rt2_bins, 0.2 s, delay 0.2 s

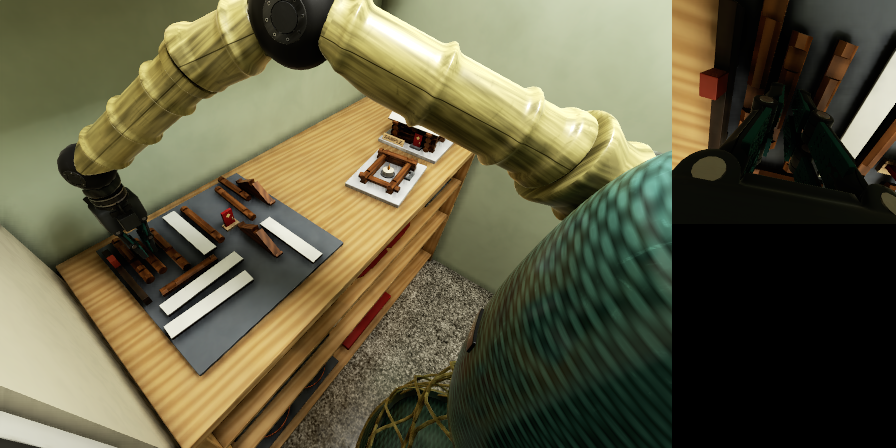R 907 78 59, -1 0 -100, -17 -99 0, 12. Base. Camera 285 261 639, 33 -61 -73, -87 -50 3

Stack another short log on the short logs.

0 128 128 128 128 128 128 227 128 128 128
